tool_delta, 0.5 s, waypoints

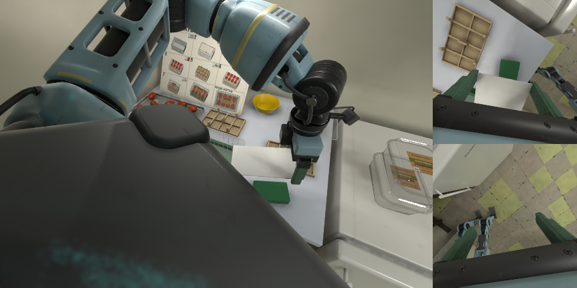R 426 327 -224, 0 100 0, 60 0 -80, 110. L 194 383 267, 10 99 -3, -15 -2 -99, 95. Base. Head 53 50. Camera 527, 0 76 65, 100 0 0

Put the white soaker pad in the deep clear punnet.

R500500500500500500500 L396460456495524522495 B500500500
